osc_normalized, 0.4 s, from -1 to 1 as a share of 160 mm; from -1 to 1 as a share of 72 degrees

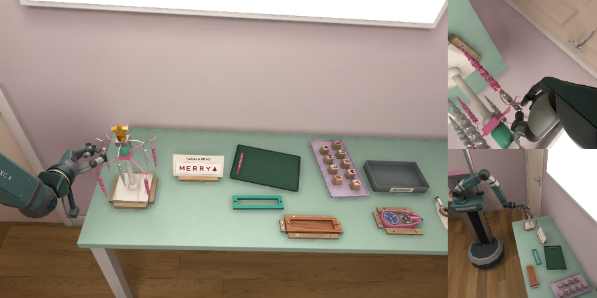R 170 668 199, 68 72 -10, -73 66 -21, 6, tips 18 31 107, 18 61 108, 7 44 67. Base. Camera 513 72 872, -1 69 -72, 100 7 6

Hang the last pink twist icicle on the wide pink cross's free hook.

[-0.017, -0.014, -0.001, 0.000, 0.000, 0.000, 0.87, -0.001, 0.009, -0.006, -0.006, 0.005, 0.000, 0.000, -0.002, 0.043, 0.000, 0.000, 0.000]
